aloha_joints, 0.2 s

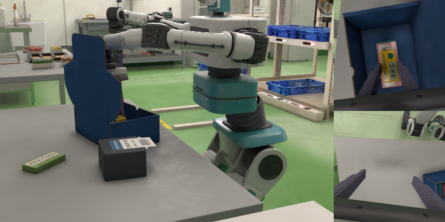R joints 108 69 -95 113 -79 99 -136, 400 -330 169, 0 0 -100, 0 100 0, 128. L joints 97 -1 -101 69 100 -96 0, 462 4 84, -8 23 -97, 94 35 0, 43. Torso joints 297. Base. Camera 648 1412 473, -25 -93 -26, -97 26 0
[1.697, -0.019, -1.766, 1.212, 1.753, -1.677, -0.009, 0.33, 1.892, 1.200, -1.650, 1.965, -1.377, 1.729, -2.365, 1.00, 0.297, 0.000, 0.000, 0.000]

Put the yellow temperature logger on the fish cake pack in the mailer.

[1.676, -0.021, -1.787, 1.213, 1.742, -1.649, -0.006, 0.30, 1.892, 1.200, -1.650, 1.966, -1.377, 1.729, -2.365, 1.00, 0.297, 0.000, 0.000, 0.000]
